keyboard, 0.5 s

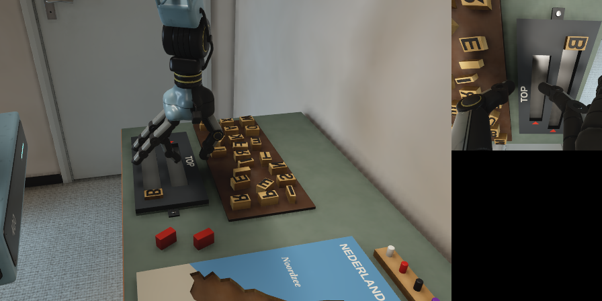R -82 471 809, -2 100 2, -98 -1 -20, 43, tips 0 -34 176, 30 125 157, 0 32 178, -30 125 157. Camera 536, 0 50 87, 100 -1 0

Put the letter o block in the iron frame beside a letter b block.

> d66 w89 k1 e2 j1 x1
